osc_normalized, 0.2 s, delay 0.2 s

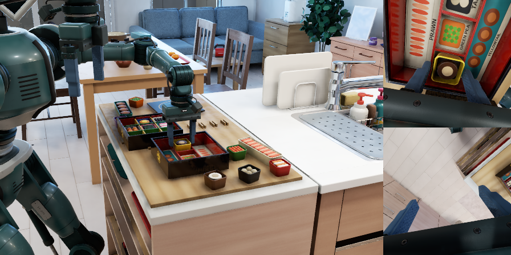R 392 -273 359, 0 0 -100, 0 100 0, 110. L 496 149 61, 1 -1 -100, -86 -51 0, 58. Base. Camera 750 -1057 590, -17 92 -37, 98 18 0

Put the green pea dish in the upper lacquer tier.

[0.000, 0.000, 0.000, 0.000, 0.000, 0.000, -1.00, -0.051, 0.077, 0.176, 0.000, 0.001, 0.028, -0.06, 0.000, 0.000, 0.000]
